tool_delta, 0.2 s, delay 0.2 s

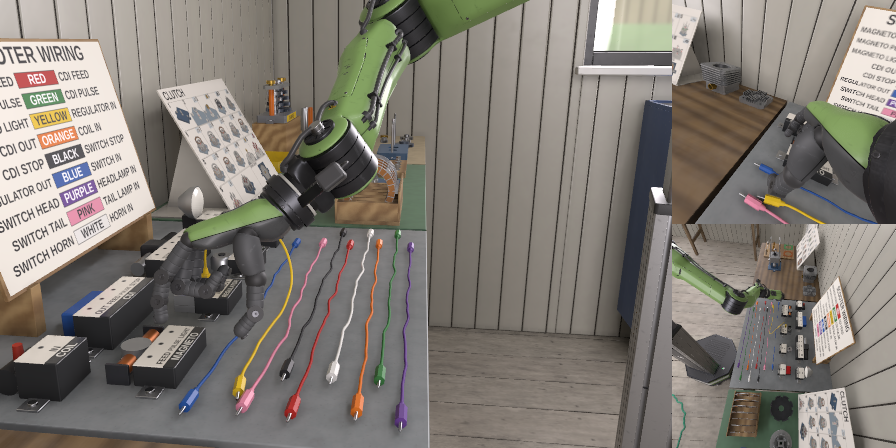R -136 272 588, -19 91 -38, -98 -18 5, 45, tips 15 7 121, 15 89 124, 6 43 74, -10 40 66. Base. Camera 358, 0 28 96, 100 0 0

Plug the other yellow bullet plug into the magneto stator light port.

R473469525522512490474t502518485i502482483m500500500r500501500 B500500500
